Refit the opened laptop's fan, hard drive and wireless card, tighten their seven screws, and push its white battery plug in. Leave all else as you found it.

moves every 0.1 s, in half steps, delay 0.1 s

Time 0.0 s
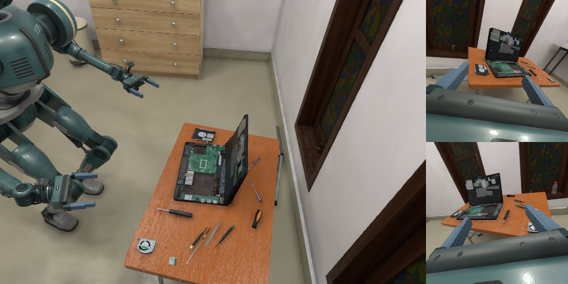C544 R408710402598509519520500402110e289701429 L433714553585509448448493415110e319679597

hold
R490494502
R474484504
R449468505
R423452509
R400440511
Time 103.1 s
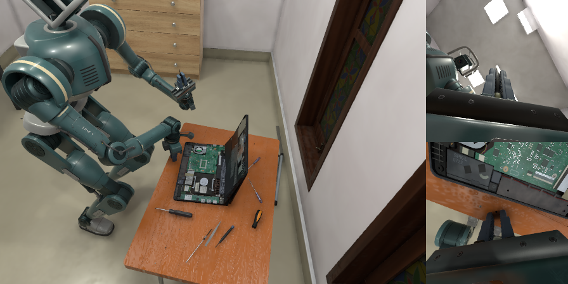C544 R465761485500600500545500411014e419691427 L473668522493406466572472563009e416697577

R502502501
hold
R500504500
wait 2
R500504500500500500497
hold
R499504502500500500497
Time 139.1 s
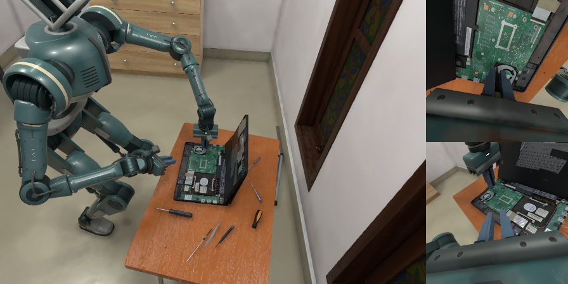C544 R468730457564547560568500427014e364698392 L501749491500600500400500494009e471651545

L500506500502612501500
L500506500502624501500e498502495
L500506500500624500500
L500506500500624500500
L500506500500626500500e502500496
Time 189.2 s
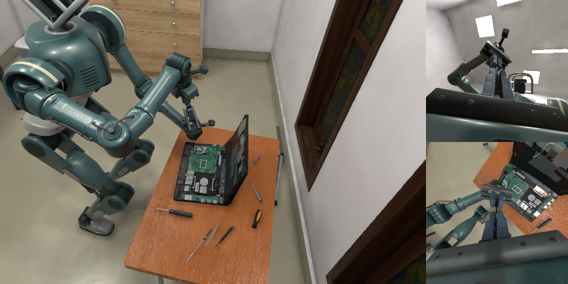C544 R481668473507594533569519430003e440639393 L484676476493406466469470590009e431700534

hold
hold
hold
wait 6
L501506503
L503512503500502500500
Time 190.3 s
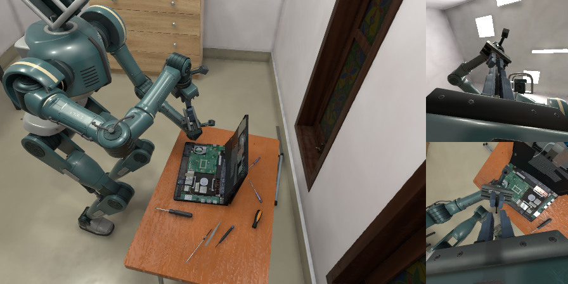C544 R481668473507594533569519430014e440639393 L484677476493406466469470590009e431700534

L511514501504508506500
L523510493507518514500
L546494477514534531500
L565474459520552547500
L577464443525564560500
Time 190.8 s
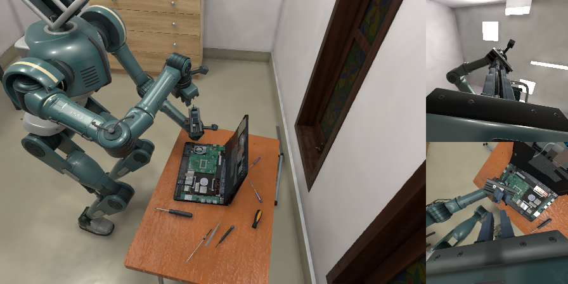C544 R481668473507594533569519430014e440639393 L493676472503409458498458591009e434698535

L579460433527570572500
R500490496 L573470432527570581500e528484539
R497480492502498501500 L561484433526566587500e529482548
R493472490506494501500 L551502437524560592500
R488478492513486500500 L541518440522554596500
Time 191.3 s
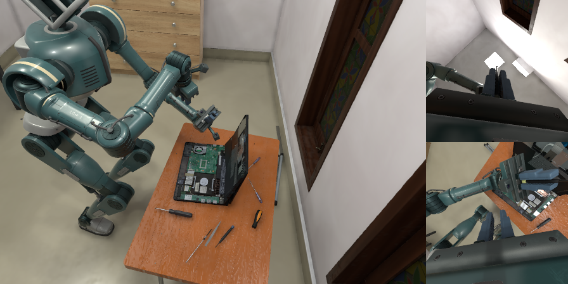C544 R481664472506593535570521432014e439638392 L510670455527432431575470559009e442693544

R478506501528474497500 L533534447523546599500
R469540510545464494500 L524548456524538601500
R460576519560460488500 L514564469525530604500
R456596524571464480500 L507574481524520606500
R458608520572480473500 L499588497526508607500
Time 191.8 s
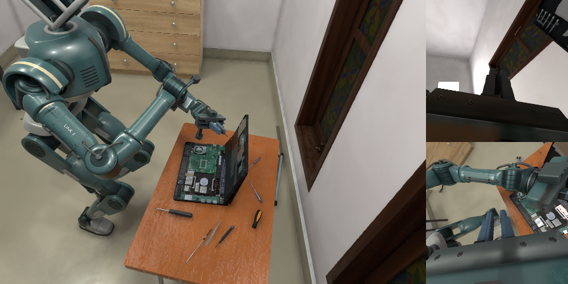C544 R472676475497570572588536469014e425660382 L516684445541483411585542531009e451684556

R463610509565498468500 L491596511527498605500
R469614497549518465500 L482604529530488602500
R471620487533534467500 L477608546533478601500
R474622475512544470500 L467606566536468598500
R474622466492548474500 L460604583539458593500e496492523
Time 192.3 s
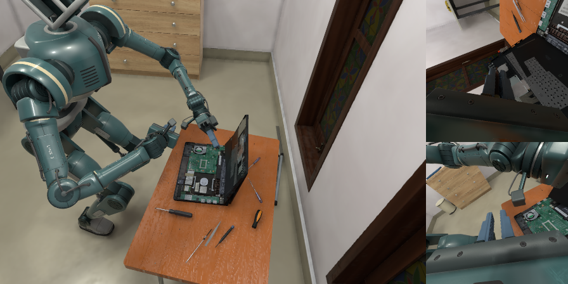C544 R464706474528535590591520464014e389684377 L511710454540547421516581556009e457674565

R475608464480542482500 L457592595540452582500
R472594465475536488500e417524513 L457582603541448574500
R478570470477528494500e421536532 L450570614544444566500
R484554477479520497500 L444562626549438562500
R493530486487510499500 L444554628550438554500e500490513
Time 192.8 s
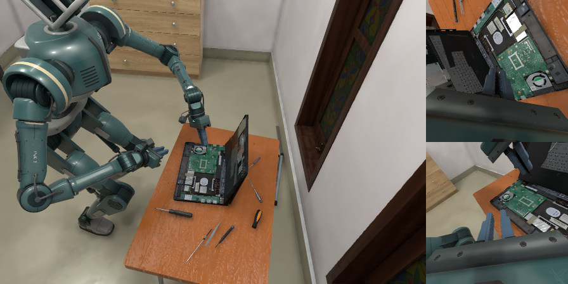C544 R458728466556545570577502437014e369690381 L498731482521591464439541568009e455673570

R496514494494504499500 L443546624550440545500
L453540602541452534500
L468540571529466524500
L484536539517482512500
L493528515
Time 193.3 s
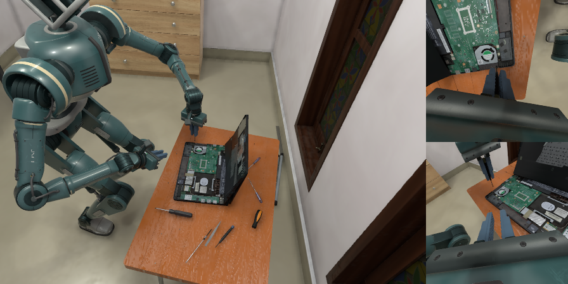C544 R458730465557547567576500435014e367691382 L487742504500600499411501546009e454673571

L498514504502498501500
L500506500
L501500498500500500500
hold
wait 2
Le506490501
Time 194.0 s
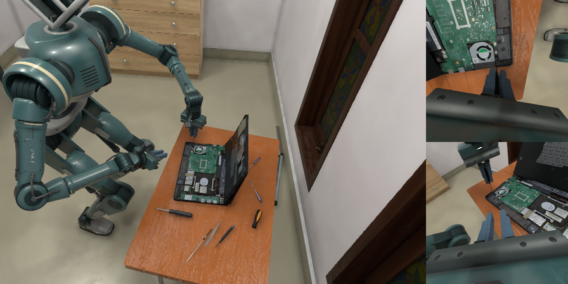C544 R458730465557547567576500435014e367691382 L487743505500600500411500546009e454674571

Le519472502
Le528456502
Le531450499
Le532448497
Le532446493
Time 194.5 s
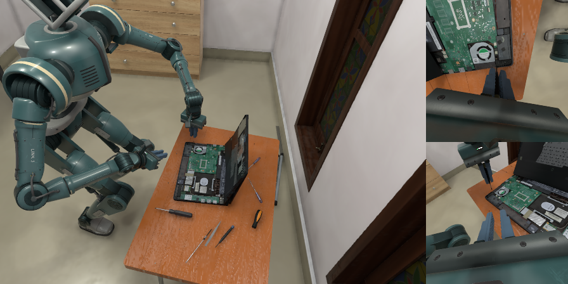C544 R458730465557547567576500435014e367691382 L487743505500600500411500546009e460664571

Le529446489
Le526448486
Le524452480
L500500500e523450478
Le523448473
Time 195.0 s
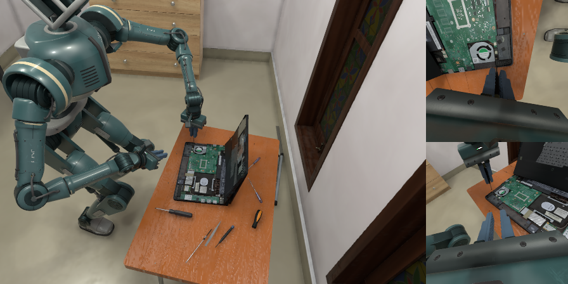C544 R458730465557547567576500435014e367691382 L487743505500600500411500546009e467650567

Le522444471
Le520446465
Le517446464
Le513456462
hold
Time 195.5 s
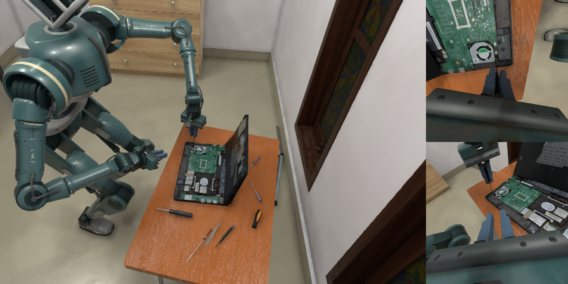C544 R458730465557547567576500435014e367691382 L487743505500600500411500546009e472637558

hold
hold
hold
L498504495500478500500e496520514
L499506488500454500500e491548520
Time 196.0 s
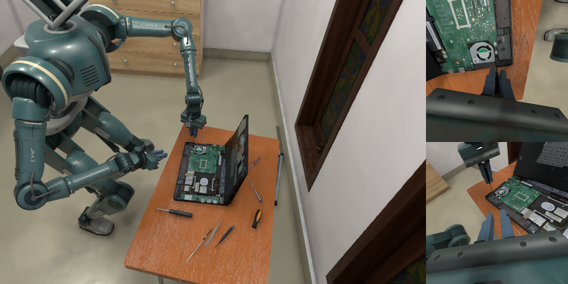C544 R458730465557547567576500435014e367691382 L487744504500600500409500541009e472638558

L498510486500442500500e487556525
L501506487498444499500e491538511
L499506493498464499500
hold
hold
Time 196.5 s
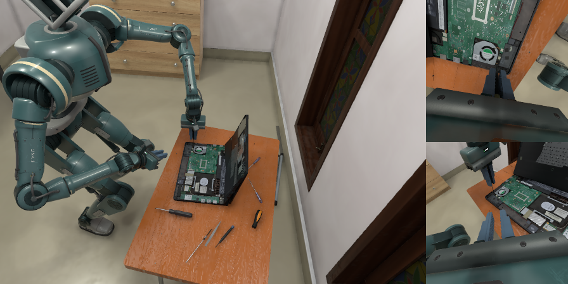C544 R458730465557547567576500435014e367691382 L487745502500600500400500505009e470646561

hold
L502510501
L503516499
L501514498
L501506498
L500504500
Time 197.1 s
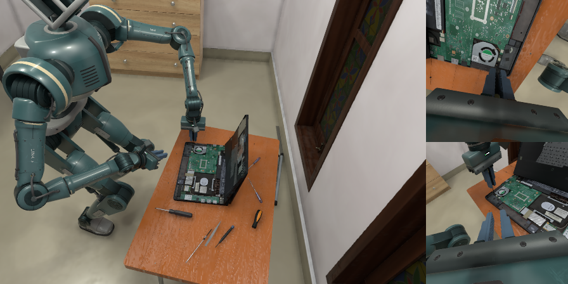C544 R458730465557547567576500435014e367691382 L487748502500600500400500505009e470647560

hold
hold
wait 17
R500502500 L502502501
R500506500e500508500 L502506501e501504498
R500506500e500510500 L500506500e501508498
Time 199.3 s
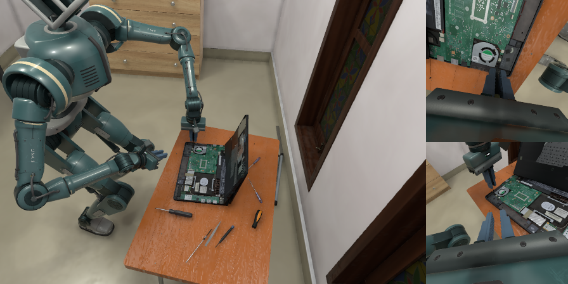C544 R458730465557547567576500435014e367691382 L487748502500600500400500505009e470648560

hold
hold
hold
L499502502500508500500
L499502502500516500500
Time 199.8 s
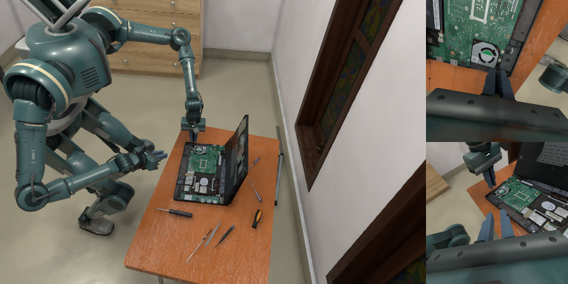C544 R458731465557547567576500435014e367692382 L487749502500600500400500507009e470648560

L500502500502520501500
L500502500502522501500
L500502500500526500500
L499502502500530500500
L499502502500534500500
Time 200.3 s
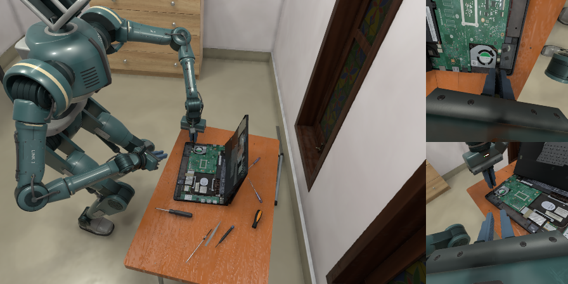C544 R458731465557547567576500435014e367692382 L487749502500600500404500529009e470648560

L500502500500536500500
L500502500500542500500e503492493
L500502500502548501500
L500502500502554501500
L500502500500560500500
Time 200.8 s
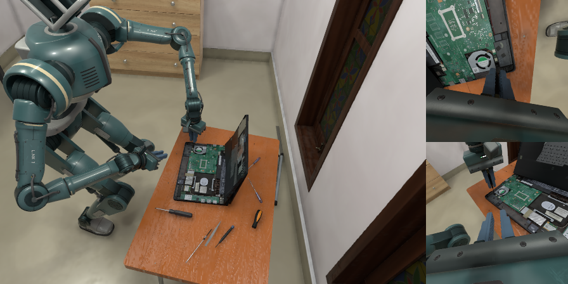C544 R458731465557547567576500435014e367692382 L487749502499600500423499564009e471647558

L499502502500566500500
L499502502500572500500e502492495
L500502500500576500500
L500502500500580500500e499502502
R500502500 L502502501500582500500
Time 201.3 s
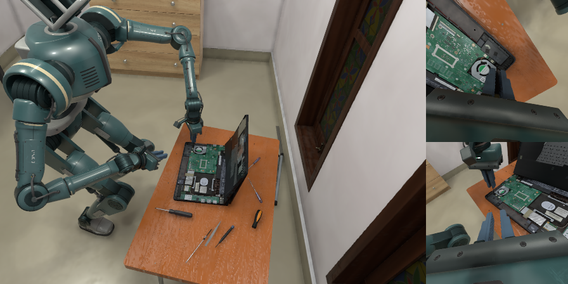C544 R458731465557547567576500435014e367692382 L487749502500600500478500597009e471646558

L501502503500582500500
L501502503500578500500
L499502502500568500500
L500500500501544498500
L500496500
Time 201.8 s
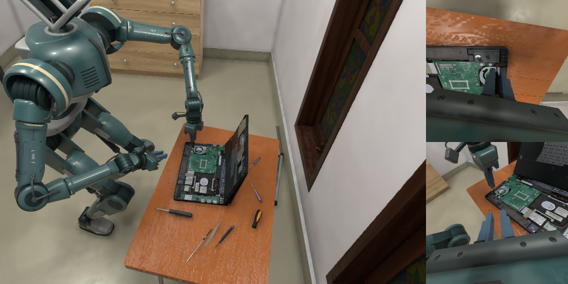C544 R458731465557547567576500435014e367692382 L487749502500600500538500593009e471646559

L500492500
L500488500
hold
hold
L500500500
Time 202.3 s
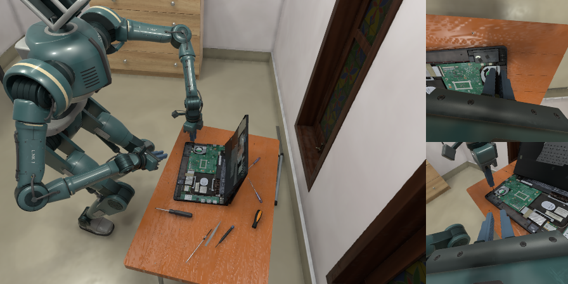C544 R458731465557547567576500435014e367692382 L487747502500600500539500592009e471645559

hold
L500502500
L500508500
L498514499500508500500
L498512499500548500500
L500506500502592501500
L502500501502616501500e498506504
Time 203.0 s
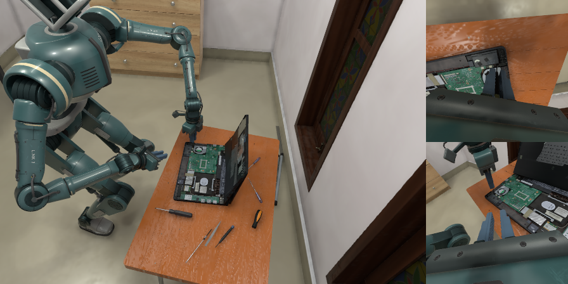C544 R458731465557547567576500435014e367692382 L486749502500600500567500574009e471646558

L502500501502618501500
L499500502500620500500
L500500500500620500500
L501500498500620500500
L502500501502620501500e498502504
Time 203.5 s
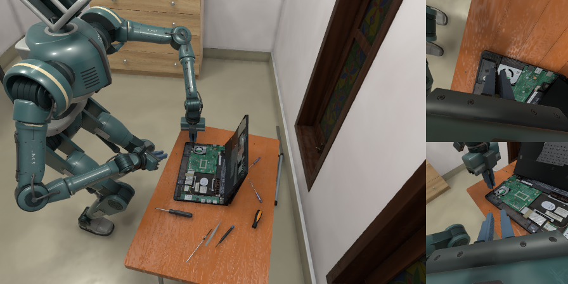C544 R458731465557547567576500435014e367692382 L487749502500600500597500477009e471647559

L500500500502620501500
L500500500502618501500
L501500498500618500500
L501500498500620500500
L500500500500622500500e499502502
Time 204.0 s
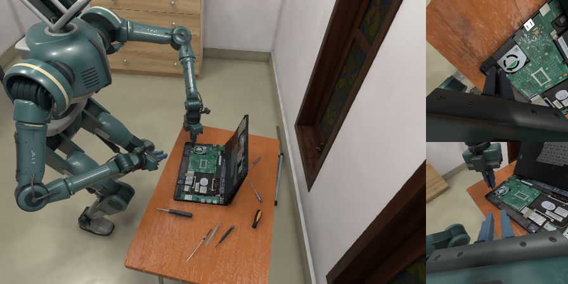C544 R458731465557547567576500435014e367692382 L487749502500600500525500403009e471647559

L500500500500620500500
L500500500502620501500
L500500500502620501500
L500500500500620500500
L500498500500612500500e503488493
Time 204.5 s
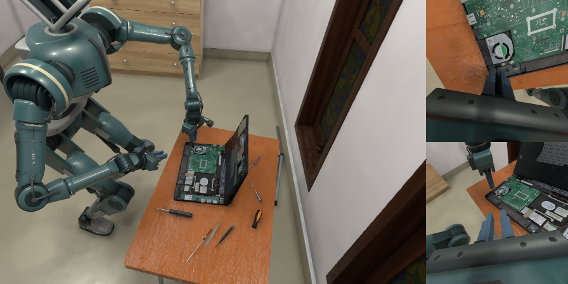C544 R458731465557547567576500435014e367692382 L487749502500600500426500433009e471646558

L500492500500570500500
L501488498500528500500
L498492499
L500496500
hold
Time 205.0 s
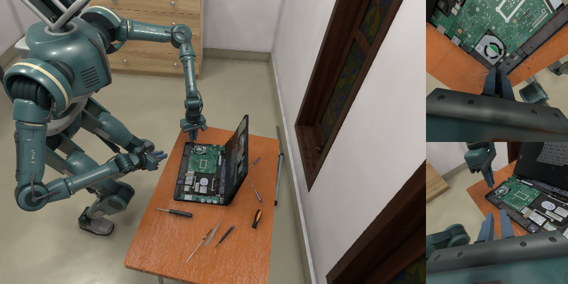C544 R458731465557547567576500435014e367692382 L487747502500600500409500459009e471644558

hold
L500492500
L501484498
L505474494494500495500
L511470490485502489500
L523470478467508476500
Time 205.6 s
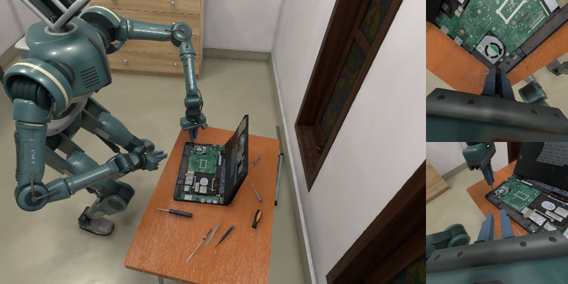C544 R458731465557547567576500435014e367692382 L487744501503600497409501459009e471641561

L537472467451512462500
L541476459441516455500
L539476458437518451500e441576594
L535476467439520450500e427596592
L529474485447522452500e420592578
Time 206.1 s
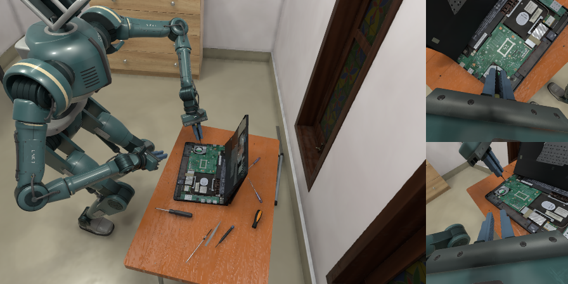C544 R458731465557547567576500435014e367692382 L497737492533581451407517467009e460652581

L524472491453526454500
L519474498457530454500
L507482514462542448500
L495492535472556441500
L478516563491568448500e464534506
